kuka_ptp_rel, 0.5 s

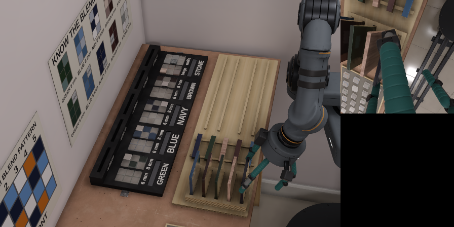R joints 10 -87 14 135 -49 44 142, 379 186 88, 36 -11 -93, -68 -71 -18, 117. Torso joints 748. Base. Camera 562 1156 1309, 3 -71 -70, -100 2 -6

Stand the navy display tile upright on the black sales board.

PTP_REL {A1 8.66, A2 -9.00, A3 -13.69, A4 6.64, A5 2.64, A6 6.95, A7 -7.80}
GRIP(110.9)
